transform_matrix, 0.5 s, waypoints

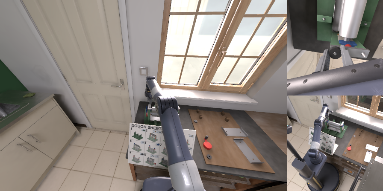R 704 177 201, 0 0 -100, -90 -44 0, 29. Base. Camera 28 163 798, 78 8 -61, 10 -99 0
matrix: 0.441 -0.898 -0.005 0.704 -0.898 -0.441 0.004 0.177 -0.006 0.002 -1.000 0.201; gripper: 0.029
base: 0.000 0.000 0.000

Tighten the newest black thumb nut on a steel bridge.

matrix: -0.056 -0.998 -0.005 0.703 -0.998 0.056 0.006 0.178 -0.006 0.005 -1.000 0.200; gripper: 0.021
